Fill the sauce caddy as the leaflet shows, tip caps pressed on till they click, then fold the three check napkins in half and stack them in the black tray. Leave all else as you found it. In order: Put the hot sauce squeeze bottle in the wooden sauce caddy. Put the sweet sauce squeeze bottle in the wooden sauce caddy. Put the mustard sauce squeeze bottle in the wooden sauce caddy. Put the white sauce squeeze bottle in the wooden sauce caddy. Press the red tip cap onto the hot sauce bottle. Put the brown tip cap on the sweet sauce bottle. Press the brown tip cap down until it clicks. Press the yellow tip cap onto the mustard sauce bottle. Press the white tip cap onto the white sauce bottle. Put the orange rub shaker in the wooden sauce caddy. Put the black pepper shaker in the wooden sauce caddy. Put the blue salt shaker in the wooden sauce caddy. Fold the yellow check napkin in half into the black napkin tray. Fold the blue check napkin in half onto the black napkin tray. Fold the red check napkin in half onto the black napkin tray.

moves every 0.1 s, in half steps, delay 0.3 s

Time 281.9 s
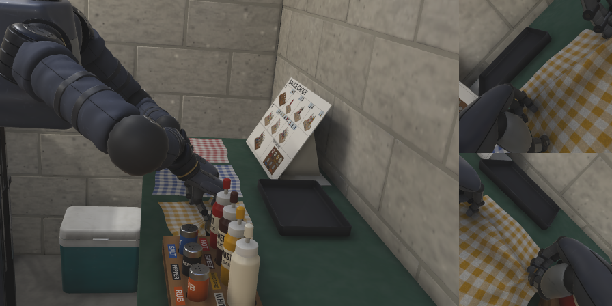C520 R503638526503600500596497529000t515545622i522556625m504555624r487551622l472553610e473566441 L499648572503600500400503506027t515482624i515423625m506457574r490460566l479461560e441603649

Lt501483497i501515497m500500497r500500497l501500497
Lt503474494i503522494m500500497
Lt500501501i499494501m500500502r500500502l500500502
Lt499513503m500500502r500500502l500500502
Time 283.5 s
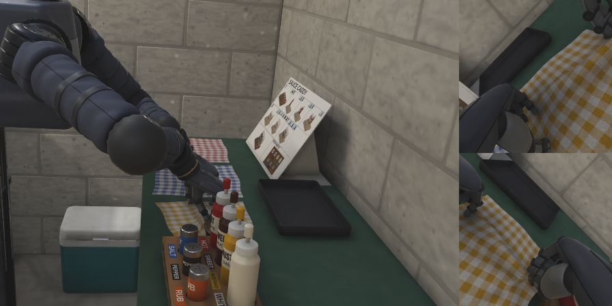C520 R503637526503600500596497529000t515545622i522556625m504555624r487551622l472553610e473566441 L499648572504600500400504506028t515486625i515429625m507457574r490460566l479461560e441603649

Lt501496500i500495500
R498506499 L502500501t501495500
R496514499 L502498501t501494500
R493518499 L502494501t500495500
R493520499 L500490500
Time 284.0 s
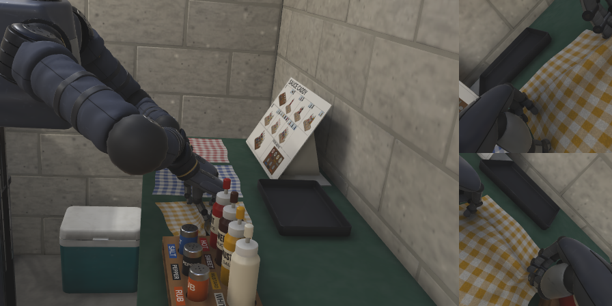C520 R503637526503600500596497529000t515545622i522556625m504555624r487551622l472553610e473566441 L498648572504600500400504506029t515487625i515427626m507457574r490460566l479461560e440603649

R491522498 L500488500i500502500
R491522498 L498488499t500504500i500498500
R491524498 L497490500t500513500i500489500
R493522499 L499490502500500503500t500517500i500484500
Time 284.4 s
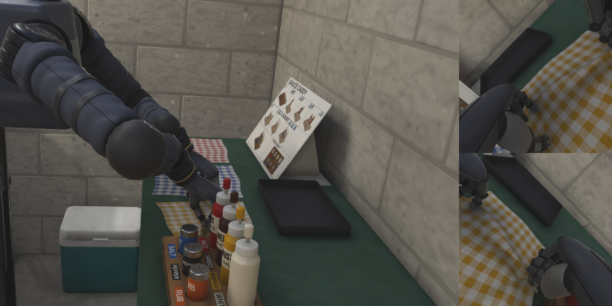C520 R502642526503600500596497529000t515545622i522556625m504555624r487551622l472553610e473568441 L499646572504600500400504506026t515481625i515423626m507457574r490460566l479461560e441603649

R494520501 L499490502t500513499
R497516500 L498492499t500507499
R498512499 L497494500
R498508499 L497494500500500503500
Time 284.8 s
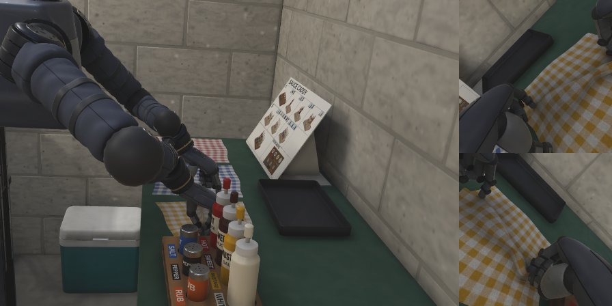C520 R500646526503600500596497529000t515545622i522556625m504555624r487551622l472553610e472571442 L499644572503600500400503506045t515494625i515411626m507457574r490460566l479461560e441602649

Ri498484494
R500504500499500502500
hold
Ri498484493l500499500
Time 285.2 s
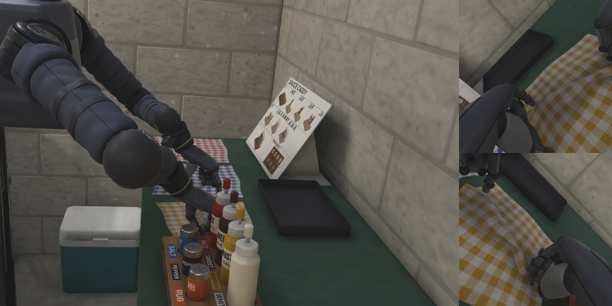C520 R500648526503600501596497529000t515545622i522556625m504555624r487551622l472553610e471572442 L498643572501600500400501506051t515499624i515408626m507457574r490460566l479461560e442601649

Rt503520490m500495497
Rt503520491m500495498
Rt502512495i498490496m500498499r500503500l500503500
Rt501497500i499500498m500505500r500508500l499510500
Rt500486503i500507500m500509501r500512500l500512500
Rt501483503i500508500m500509501r500511500l500508500
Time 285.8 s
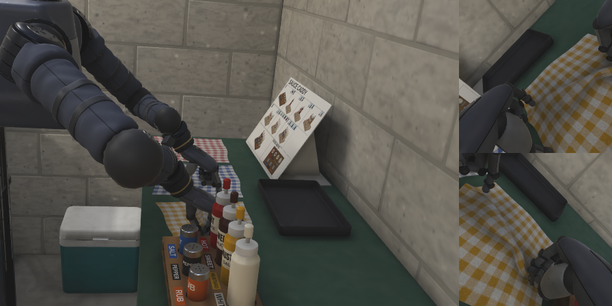C520 R500648526503600500596497529000t515545622i522556626m504555624r487551622l472552610e472572442 L498643572501600500400501506051t515499624i515408626m507457574r490460566l479461560e442601649

Rt501486502i500508501l501506500
Rt500490501
Rt500492501i500501500
Rt500490501i500503500m500503500r500504500l500505500
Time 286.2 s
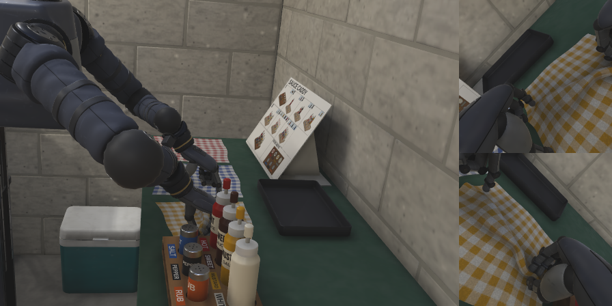C520 R500648526503600500596498529010t515536623i521561625m504562625r487562622l472563610e472573442 L498643572501600500400501506051t515499624i515408626m507457574r490460566l479461560e442601649

Rt500482501i500509500m500510500r500510500l500510500
Rt500481500m500509500r500510500
Rt500484500m500507500r500509500l500506499
Rt500490500m500504500
